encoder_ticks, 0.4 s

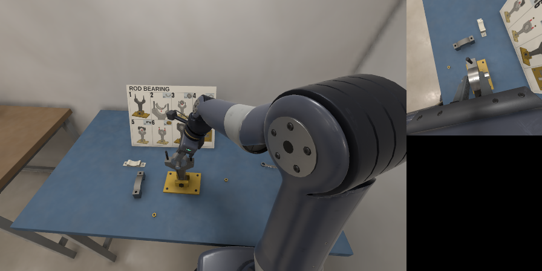R joints -24 20 96 29 55 -79, 415 259 196, 1 45 -89, 100 -3 0, 24. Torso joints 515. Base. Head 2 45. Camera 22 157 693, 70 3 -71, 4 -100 0
1772,2279,3140,2383,2677,1146,24,515,0,0,2048,2075,2563

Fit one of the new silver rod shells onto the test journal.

1773,2279,3141,2382,2677,1146,37,515,0,0,2048,2075,2563
